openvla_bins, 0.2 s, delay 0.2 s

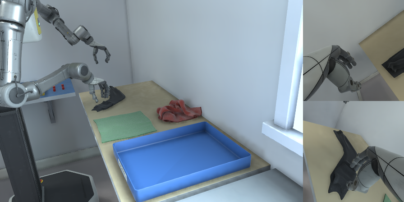R -289 -19 1475, 12 89 45, 52 -44 73, 41, tips 14 22 134, 25 80 136, 7 79 135, -11 80 131. L -341 -274 1822, 6 93 37, -93 18 -31, 50, tips 13 -17 134, 25 -84 135, 6 -84 136, -11 -84 131. Base. Camera 571, -6 -93 -37

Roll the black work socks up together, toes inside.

124 137 128 128 130 129 102 128 128 128 128 128 128 128 128 128 128 128 128 128 128 128 128 128 128 123 128 128 128 128 128 128 128 128 128 128 128 128 128 128 128
